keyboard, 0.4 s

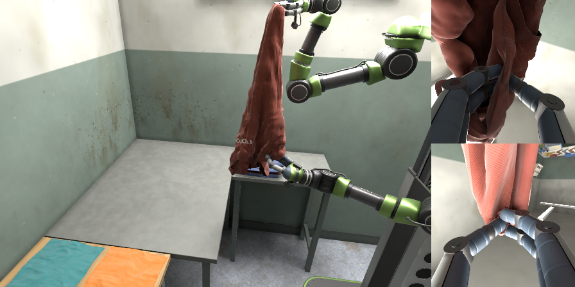R 223 -1 1027, -69 14 -71, 72 12 -68, 0, tips 0 -4 144, 12 5 147, -12 7 146. L 228 534 932, -72 -24 66, -67 0 -74, 0, tips 0 9 146, 12 -9 147, -12 -9 147. Base. Camera 1760, 1 46 89, 100 -2 0

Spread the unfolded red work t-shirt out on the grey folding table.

L> x1 thumb 0 -12 -6 index 0 10 -4 middle 0 9 -4
